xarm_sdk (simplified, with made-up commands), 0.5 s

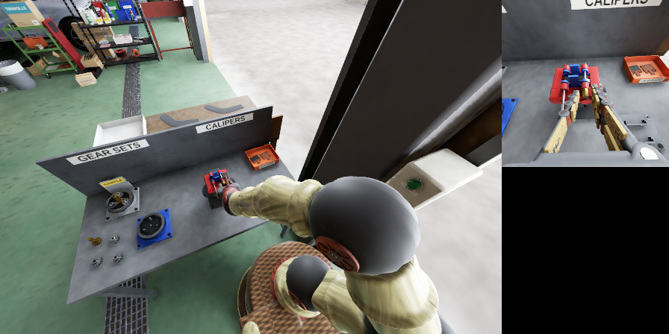R 514 146 220, 75 5 -65, 7 -100 0, 26. Camera 45 168 931, 58 -20 -79, -32 -95 0
arm.set_servo_cartesian([514.4, 145.7, 219.6, 179.6, -49.1, 4.1])
arm.set_gripper_position(166)

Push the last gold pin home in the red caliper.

arm.set_servo_cartesian([488.1, 156.4, 242.4, 179.5, -52.3, 4.2])
